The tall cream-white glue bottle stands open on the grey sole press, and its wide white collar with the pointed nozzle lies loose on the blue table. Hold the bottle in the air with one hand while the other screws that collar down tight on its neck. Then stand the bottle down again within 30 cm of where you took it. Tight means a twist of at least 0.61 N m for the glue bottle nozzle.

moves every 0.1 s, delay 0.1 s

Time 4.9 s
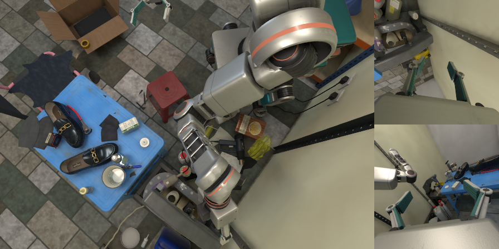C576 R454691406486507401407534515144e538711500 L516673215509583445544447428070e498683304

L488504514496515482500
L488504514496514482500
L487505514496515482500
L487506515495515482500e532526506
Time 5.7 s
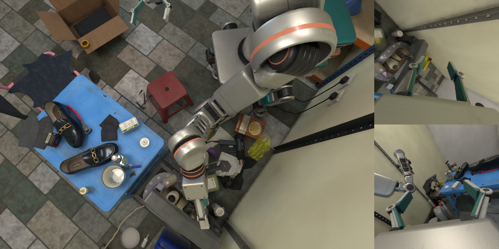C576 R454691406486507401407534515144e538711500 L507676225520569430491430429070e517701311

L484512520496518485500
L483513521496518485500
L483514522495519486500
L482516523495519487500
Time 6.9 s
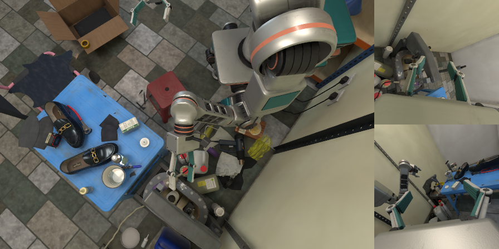C576 R454691406486507401407534515144e538711500 L489693249494549413423442472070e558714312

L479526528498522489500
L479527527498522489500
L478528528498521489500
L478529528498521489500
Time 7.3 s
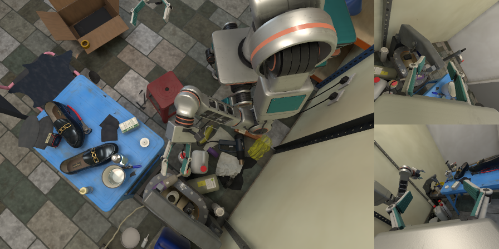C576 R454691406486507401407534515144e538711500 L482701258478548415413452495070e568713306

L478529528499521489500
L479529527499522489500
L479530527499522489500
L479531527499522488500
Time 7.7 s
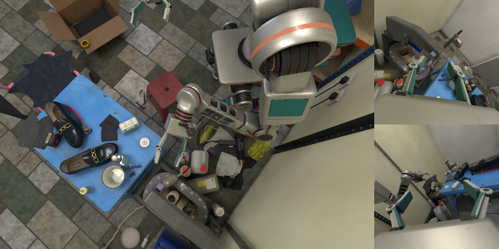C576 R454691406486507401407534515144e538711500 L474711268465550421409464518070e573710298

L478531528499521488500e497488473
L478532528500521488500e493488473
L478532528500521489500e491488474
L478533527500522488500
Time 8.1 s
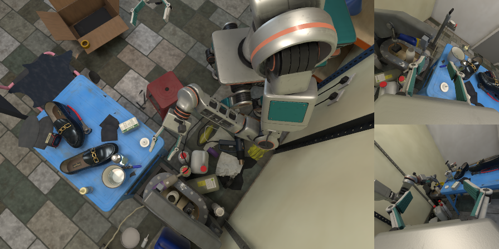C576 R454691406486507401407534515144e538711500 L467721277453554430412477541070e572706290

L478532527500522488500
L478532527500522488500
L479532527500521488500
L479532527500521489500
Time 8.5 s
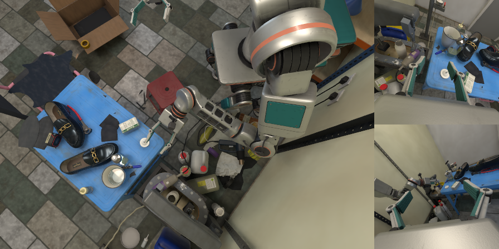C576 R454691406486507401407534515144e538711500 L459732286445561442422489562070e568703282

L481529525500519490500
L484524521501516491500
L489517515501511494500
L494509508501507496500
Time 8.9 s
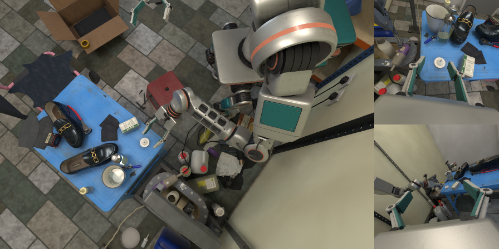C576 R454691406486507401407534515144e538711500 L453743295442567454437498578070e561701279

hold
hold
hold
hold
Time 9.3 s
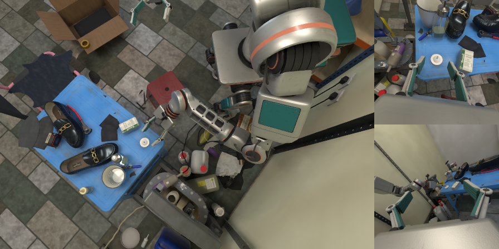C576 R454691406486507401407534515144e538711500 L451745297442570458442500581070e559700277

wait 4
L490510494
L481519488
L478524486
L483522489
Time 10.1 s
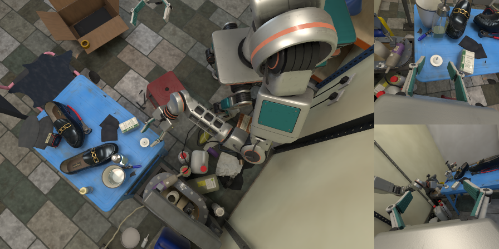C576 R454691406486507401407534515144e538711500 L449747295442570458442500581070e558699277

L489518493
L494516496
L497511498
hold
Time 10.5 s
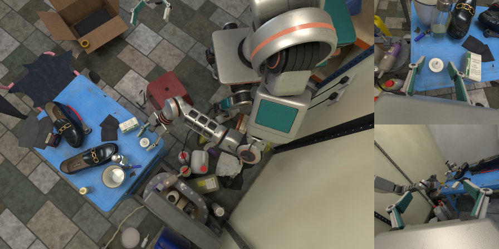C576 R454691406486507401407534515144e538711500 L444754292442570458442500581070e554699277

hold
L500500500500500500460
L500500500500500500460
L500500500500500500460
hold
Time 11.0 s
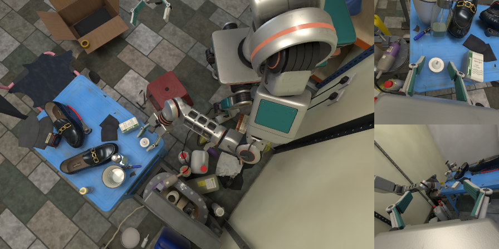C576 R454691406486507401407534515144e538711500 L444756292442570458442500581070e554699277

L500500500500500500460
L500500500500500500490
L500500500500500500490
L500500500500500500490
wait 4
L500487500
L500474500
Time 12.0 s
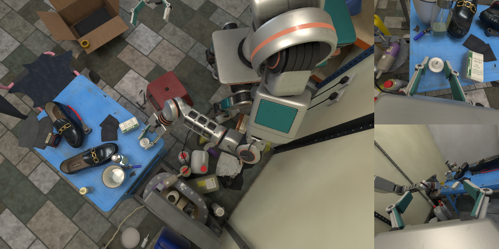C576 R454691406486507401407534515144e538711500 L444756292442570458442500581046e554699277

L501463500
L503463498500499500500
L511469492499498500500
L522479484499495500500
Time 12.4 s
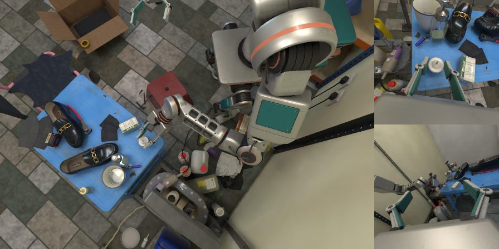C576 R454691406486507401407534515144e538711500 L444746292442570459442500581046e554698276

L535493476500493500500
L544504469500491500500
L549512465500490500500
L550514464499490500500
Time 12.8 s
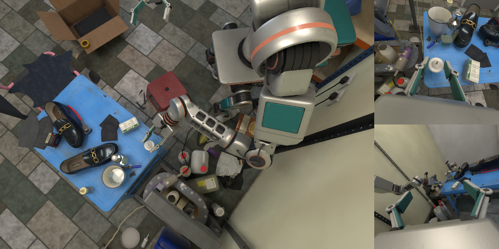C576 R454691406486507401407534515144e538711500 L454741285444570455437499577046e563695271

L551515464499490500500
L551515463499490500500
L550516463500490500500
L547517460500490499500
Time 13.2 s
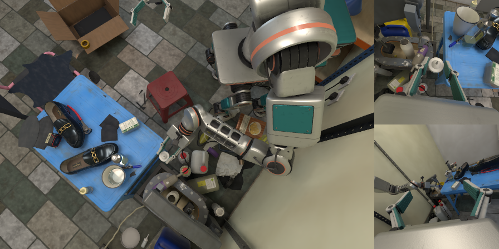C576 R454691406486507401407534515144e538711500 L471746273450569449428500570046e576689265

L540519455500491499500
L532520451499493499500
L519521447499495500500
L507522446500497500500
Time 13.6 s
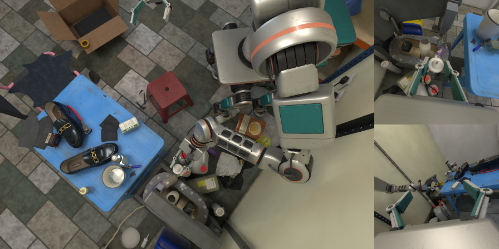C576 R454691406486507401407534515144e538711500 L485752258455570444421500562046e586679259

L498520450
L495517459
L496510474
hold
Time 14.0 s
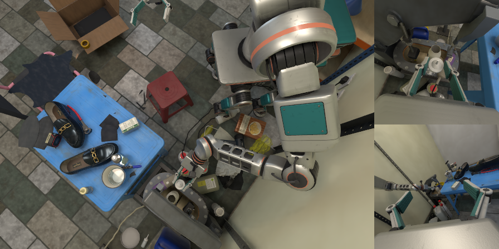C576 R454691406486507401407534515144e538711500 L486759241457569442420500560046e584673255

L499501496
hold
hold
hold
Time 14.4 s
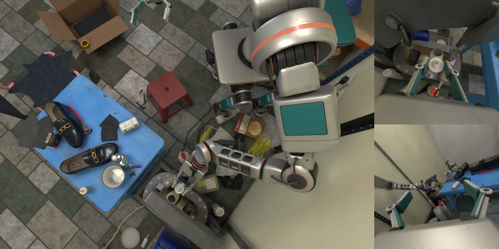C576 R454691406486507401407534515144e538711500 L486760238457570442420500560046e583672254

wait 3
L491502489
L483504478
L476506469
L477506469
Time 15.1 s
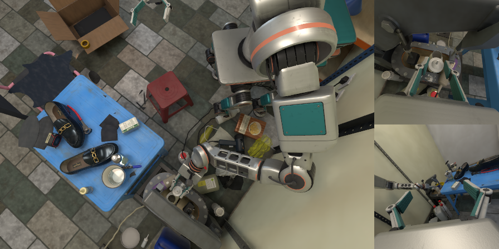C576 R454691406486507401407534515144e538711500 L482761234457569442420500560046e582673254

L482506476
L489508485
L494509493
L497509497
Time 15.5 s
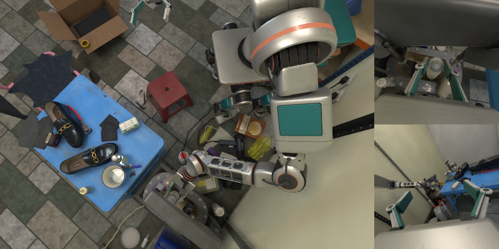C576 R454691406486507401407534515144e538711500 L477764226457570443420500560046e576674254

L499509499
L500510500
hold
hold
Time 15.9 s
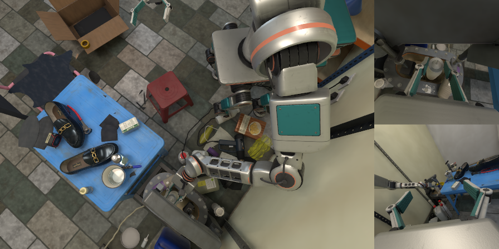C576 R454691406486507401407534515144e538711500 L476767226457569442420500560046e575676255

hold
L500502500500500500525
hold
hold
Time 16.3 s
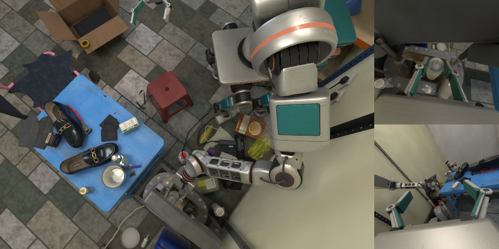C576 R454691406486507401407534515144e538711500 L476767226457569442420500560046e575677255

hold
hold
hold
L500502499
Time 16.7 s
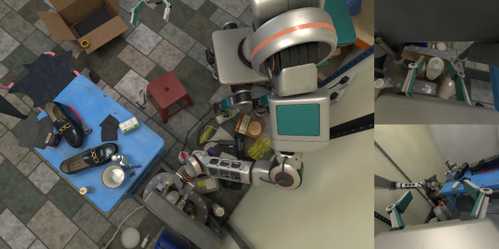C576 R454691406486507401407534515144e538711500 L476768226457569442420500560071e575677255

L500511498497499503500
L499522498494499505500
L499532498491499507500
L498534498490500507500
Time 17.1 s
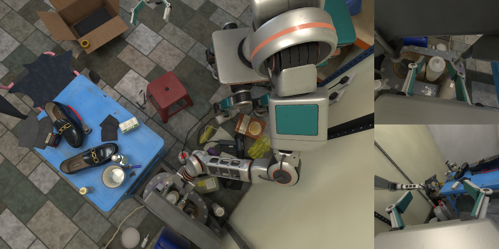C576 R454691406486507401407534515144e538711500 L476772225455566439419500559071e575681258

L498534499490500507500
L498530499491500507500
L499521500
hold
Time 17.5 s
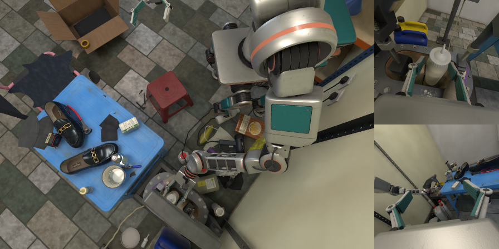C576 R454691406486507401407534515144e538711500 L475783224451555432419500559071e573692268

hold
L501501501499500500460
L501501500499500500460
L500501500500500500460
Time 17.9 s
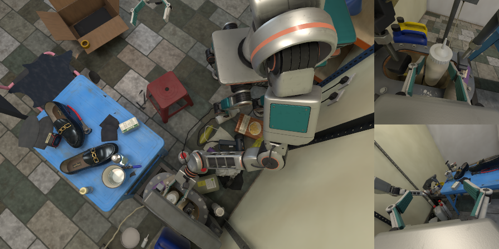C576 R454691406486507401407534515144e538711500 L475784224450553431419500559068e572694271

L500500500500500500460
L500500500500500500490
L500500500500500500490
L500500500500500500490
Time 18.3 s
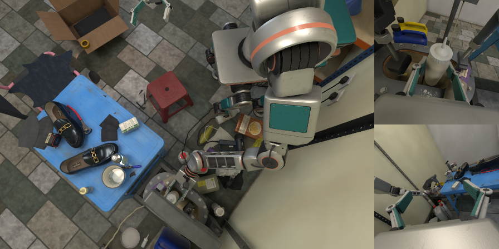C576 R454691406486507401407534515144e538711500 L475784225450553431419500559057e572695271

hold
hold
hold
hold
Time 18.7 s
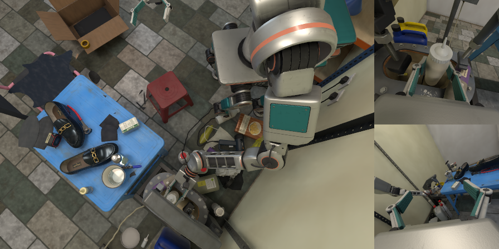C576 R454691406486507401407534515144e538711500 L475784225450553431419500559057e572695271

R500500500503498523460 L503485503497500502500
R500500500506497546460 L505470507493500505500
R500500501509496564460e496495514 L509455512489500508500
R500500501510495569460 L511449515486500510500
